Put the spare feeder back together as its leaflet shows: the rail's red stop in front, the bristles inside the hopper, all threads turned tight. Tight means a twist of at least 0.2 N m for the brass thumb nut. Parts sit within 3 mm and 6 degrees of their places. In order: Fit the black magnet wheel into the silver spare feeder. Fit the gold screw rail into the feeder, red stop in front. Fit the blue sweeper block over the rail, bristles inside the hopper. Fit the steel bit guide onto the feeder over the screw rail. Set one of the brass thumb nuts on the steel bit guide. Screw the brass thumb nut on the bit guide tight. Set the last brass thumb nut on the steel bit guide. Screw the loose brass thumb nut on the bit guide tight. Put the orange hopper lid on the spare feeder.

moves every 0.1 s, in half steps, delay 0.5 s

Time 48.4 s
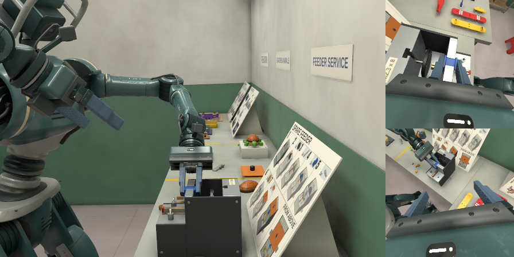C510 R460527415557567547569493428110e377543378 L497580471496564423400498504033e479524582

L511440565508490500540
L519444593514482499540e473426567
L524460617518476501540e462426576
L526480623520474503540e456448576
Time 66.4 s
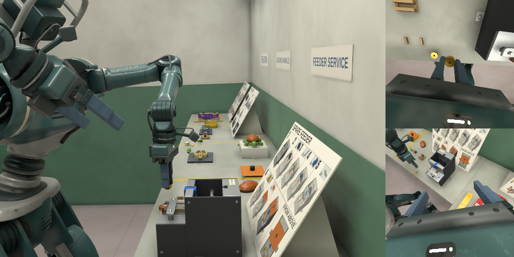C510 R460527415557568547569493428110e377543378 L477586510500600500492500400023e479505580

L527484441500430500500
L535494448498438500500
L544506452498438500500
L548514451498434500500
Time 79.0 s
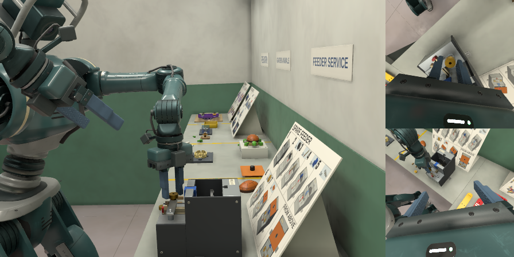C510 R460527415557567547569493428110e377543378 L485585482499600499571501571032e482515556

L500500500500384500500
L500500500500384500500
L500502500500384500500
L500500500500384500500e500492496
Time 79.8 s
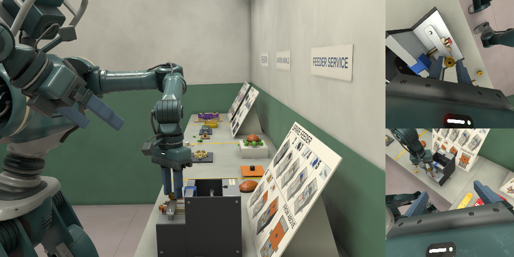C510 R460527415557568547569493428110e377542378 L485585482499600499418499558032e482513555

L500498500500384500500
L500496500500386500500
L500500502500386500500
L500500500502384500500
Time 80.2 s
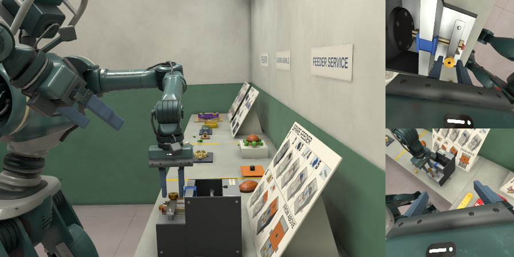C510 R460527415557567547569493428110e377543378 L485585482499600499402499480032e481511555

L500500500502382500500
L500500500500384500500
L500500500500386498500
L500502500500386498500
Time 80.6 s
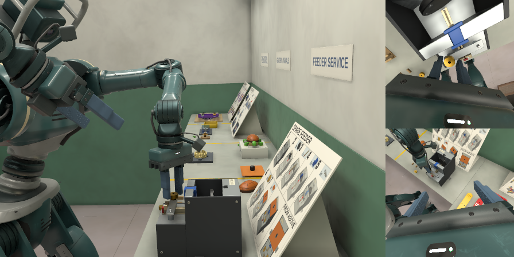C510 R460527415557567547569493428110e377543377 L485585482498600499448498415032e481510554

L500502500500384500500e498482494
L500500500500386500500
L500498500500398500485
L500500500500476500500
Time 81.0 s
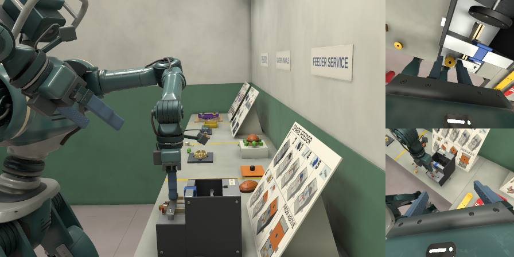C510 R460527415557567547569493428110e377543377 L485585482499600499528499404032e481508554

L500500500500558500500
L498500500500606502500
L498500500500616502500
L498500500500618500500
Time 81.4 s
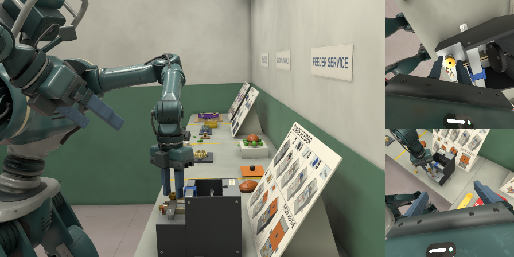C510 R460527415557567547569493428110e377543378 L485585482499600499589500454032e480505553

L498500500500618500500
L498500500500614500500
L498500500500616500500
L498500500500616502500
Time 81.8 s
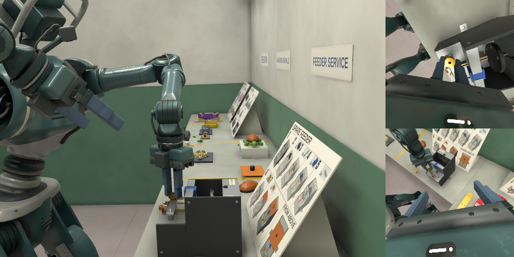C510 R460527415557568547569493428110e377543378 L485585482499600499565500424023e481507553

L498500500500616502500
L498500500500616500500
L498500500500616500500
L498500500500616500500
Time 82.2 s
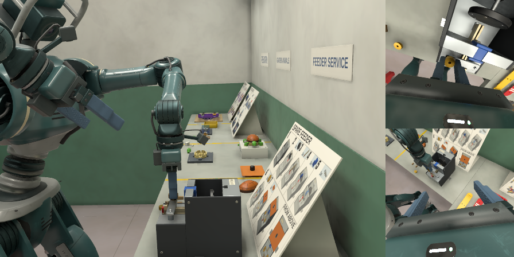C510 R460527415557568547569493428110e377543378 L485585482499600499488499401023e481509554

L498500500500616500500
L498500500500616500500
L498500500500616500500
L498500500500616500500
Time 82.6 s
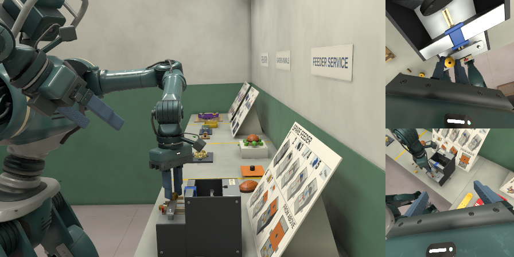C510 R460527415557568547569493428110e377543378 L485585482499600499419499441023e481511555

L498500500502616500500
L498500500502618500500
L498500500500618502500
L498500500500616502500
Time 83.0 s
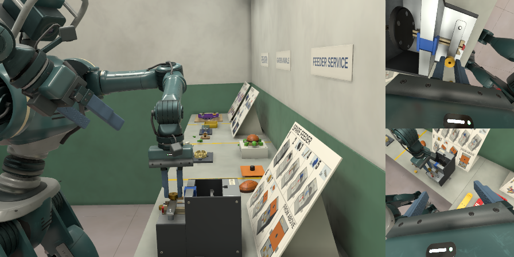C510 R460527415557568547569493428110e377543378 L485585482499600499400499509023e481513555

L498500500500616502500
L498500500500616500500
L498500500500616500500
L498500500500616500500
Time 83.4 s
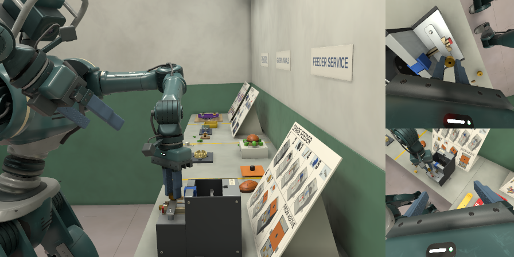C510 R460527415557568547569493428110e377543378 L485585482499600499447500585023e482514555

L498500500500614500500
L498500500502614500500
L498500500502608500500
L498500498500572500500
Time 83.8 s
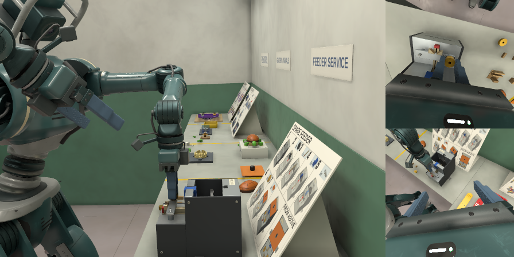C510 R460527415557568547569493428110e377543378 L485585482499600499517501599023e482515556

hold
hold
hold
L498500500500454500510e500494496
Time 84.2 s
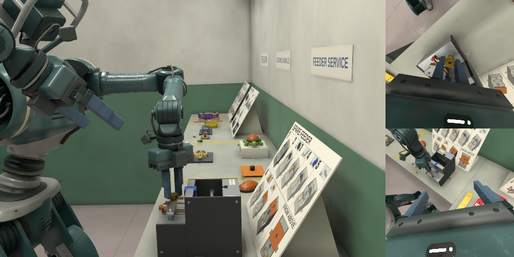C510 R460527415557568547569493428110e377543378 L485585482499600499589501546023e482516556

L498498500500408500509
L500498498500386500500
L502500500500384500500
L502500500500384500500
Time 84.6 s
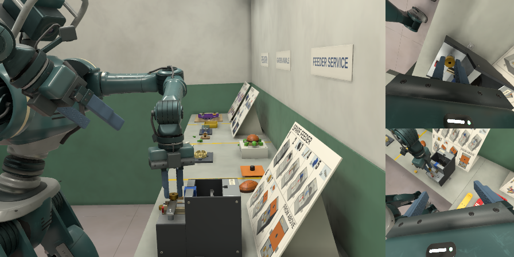C510 R460527415557568547569493428110e377543378 L485585482499600499596501526023e482516556

L500500500500382500500e500494498
L500500500500382500500
L500500500500386500500
L500502500500384500500
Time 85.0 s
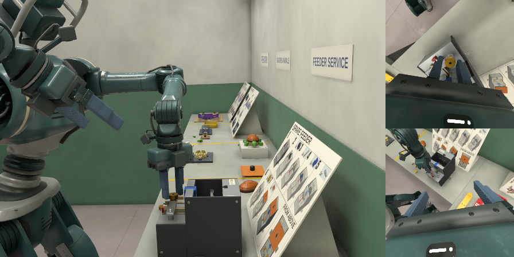C510 R460527415557567547569493428110e377543378 L485585482499600500564501577032e482515555

L500500500500386498500e500492496
L500500500500384498500
L500500500500384500500
L500502500500382500500e498492500
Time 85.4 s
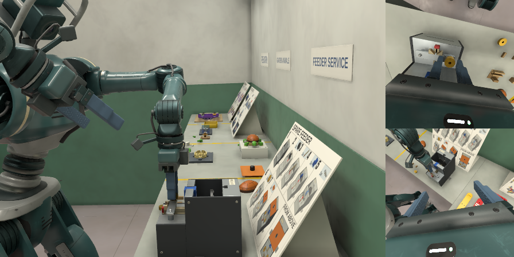C510 R460527415557568547569493428110e377542378 L485585482499600500497500600032e482514555

L500500500500382500500
L500498500500384500500
L500496500500386500500
L500500502500384500500
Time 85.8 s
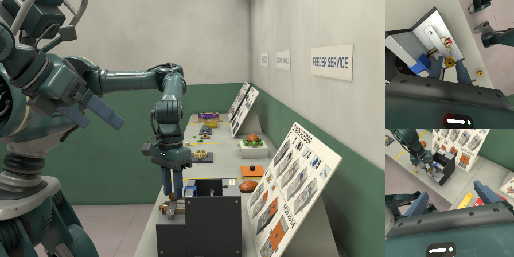C510 R460527415557567547569493428110e377542378 L485585482499600499419500558032e482513555

L500500500500384498500
L500500500500386498500
L500502500500384500500
L500502500500384500500e500490494
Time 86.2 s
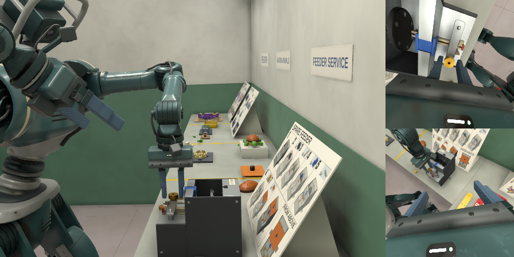C510 R460527415557568547569493428110e378543377 L485585482499600499401498490032e481512555

L500500500500382500500
L500500500500384500500
L500502502500384500500
L502500500500386500500e498486494
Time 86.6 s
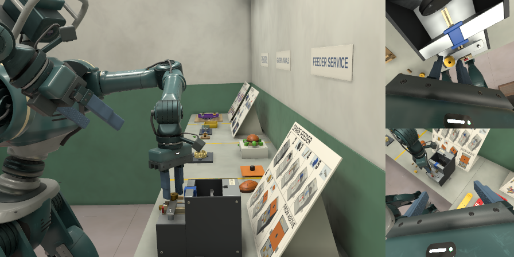C510 R460527415557567547569493428110e378543377 L485585482499600499448499415032e481511554

L500500500500384500500
L500500500500382500500
L498500500500400500485
L500500500500476500500
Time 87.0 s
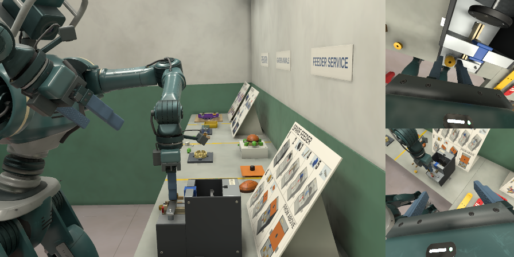C510 R460527415557567547569493428110e377543378 L485585482499600499528499404032e481509554

L500498500500560500500
L498500500500606500500
L498500500502614500500
L498500500502618502500
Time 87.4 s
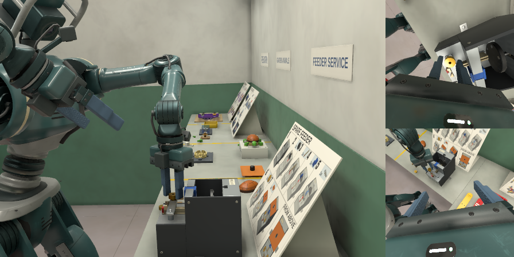C510 R460527415557567547569493428110e377543378 L485585482499600499589500455032e481506553

L498500500500616502500
L498500500500616502500
L498498500500616500500
L498498500500614500500
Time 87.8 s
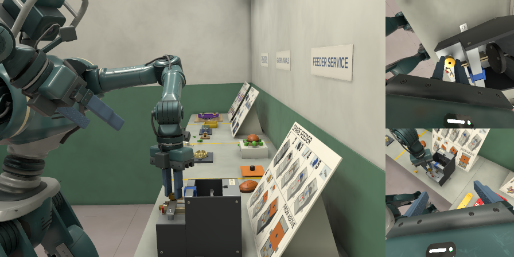C510 R460527415557568547569493428110e377543378 L485585482499600499565500424023e481508553

L498498500500616502500
L498498500500616502500
L498498500500616502500
L498498500500616500500
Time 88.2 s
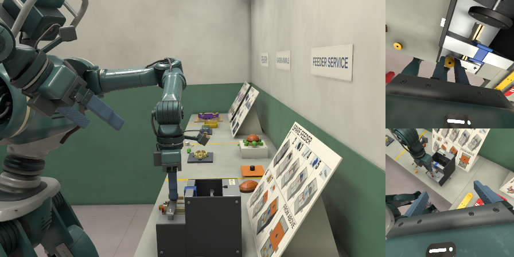C510 R460527415557568547569493428110e377543378 L485585482499600499488499401023e481510554

L498498500500616500500
L498498500500614502500
L498498500500614502500
L498498500500614502500
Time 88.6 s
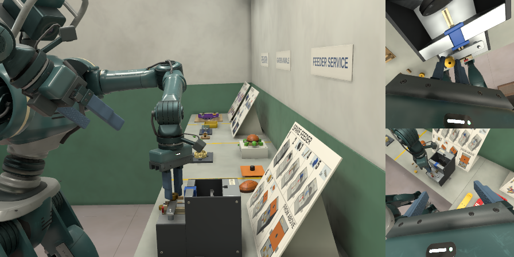C510 R460527415557568547569493428110e377543378 L485585482499600499425499433023e481511554

L498498500500616500500
L498498500500616500500
L498498500500616502500
L498498500500614502500
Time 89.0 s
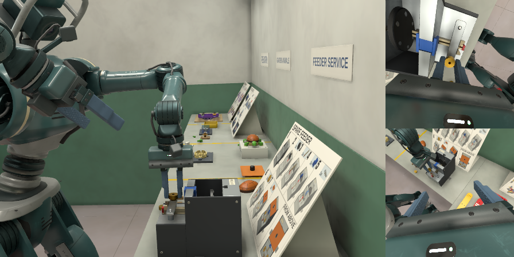C510 R460527415557568547569493428110e377543378 L485585482499600499400499510023e481513555

L498498500500616500500
L498498500500618500500
L498498500500616500500
L498498500500616500500
